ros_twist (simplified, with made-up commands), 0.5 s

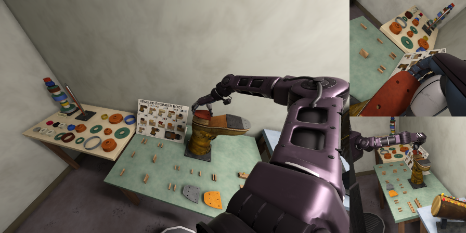R 473 -412 355, -1 0 -100, 70 71 -1, 81, tips 13 -13 102, 17 82 105, 3 83 105, -11 80 102, -22 75 92. Base. Camera 125 -45 752, 66 -38 -65, -50 -87 0

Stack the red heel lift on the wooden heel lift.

twist: {linear: {x: 0.009, y: -0.007, z: -0.011}, angular: {x: -0.01, y: 0.00, z: -0.01}}
gripper: {position: 0.068}
thumb: {thumb_x: 0.000, thumb_y: 0.000, thumb_z: 0.000}
index: {index_x: 0.000, index_y: 0.000, index_z: 0.000}
middle: {middle_x: 0.000, middle_y: 0.000, middle_z: 0.000}
ring: {ring_x: 0.000, ring_y: 0.000, ring_z: 0.000}
little: {little_x: 0.000, little_y: 0.000, little_z: 0.000}
cmd_vel: {linear: {x: 0.000, y: 0.000}, angular: {z: 0.000}}
